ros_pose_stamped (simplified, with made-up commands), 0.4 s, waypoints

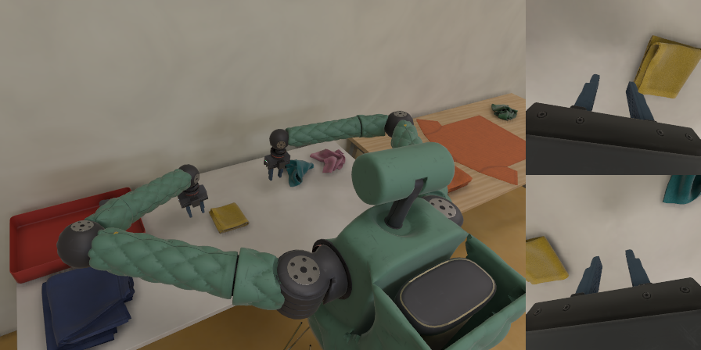R 744 -112 956, 0 -2 -100, 0 -100 2, 39. L 714 284 914, -1 -12 -99, -3 -99 12, 43. Base. Camera -257 600 1990, 64 -41 -65, -48 -88 9
right_pose: {position: {x: 0.7441, y: -0.1122, z: 0.9564}, orientation: {x: 1.000, y: -0.002, z: -0.001, w: 0.010}}
right_gripper: {position: 0.0386}
left_pose: {position: {x: 0.7138, y: 0.2841, z: 0.9145}, orientation: {x: 0.998, y: -0.015, z: -0.004, w: 0.060}}
left_gripper: {position: 0.0434}
base: {forward: 0.0000, left: 0.0000, turn_left: 0.000}

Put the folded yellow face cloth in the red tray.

right_pose: {position: {x: 0.7501, y: -0.1606, z: 0.9506}, orientation: {x: 1.000, y: 0.003, z: 0.000, w: 0.000}}
left_pose: {position: {x: 0.7166, y: 0.2519, z: 0.9022}, orientation: {x: 0.998, y: -0.016, z: -0.002, w: 0.069}}
base: {forward: 0.0001, left: 0.0001, turn_left: 0.001}
